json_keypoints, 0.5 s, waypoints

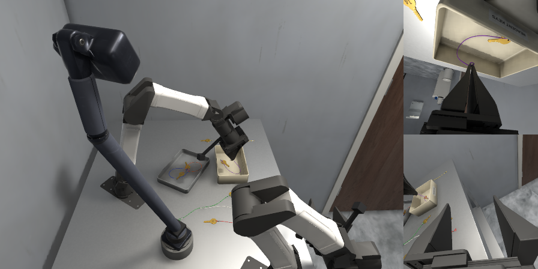R 288 -342 134, 85 43 -30, 36 -90 -24, 75. L 373 15 81, 39 -33 -86, 64 77 0, 3. Camera -351 -318 810, 66 43 -61, 55 -83 1
{"right": {"points": [186.2, -392.8, 170.1, 271.2, -299.0, 145.3, 305.7, -384.4, 122.1]}, "left": {"points": [326.0, 54.3, 184.3, 380.4, 23.5, 81.2, 365.5, 5.7, 81.3]}}

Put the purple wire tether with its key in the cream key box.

{"right": {"points": [186.1, -393.0, 170.2, 271.3, -299.2, 145.4, 305.6, -384.7, 122.2]}, "left": {"points": [334.9, 73.2, 132.6, 387.7, 41.8, 29.0, 374.8, 26.5, 29.1]}}
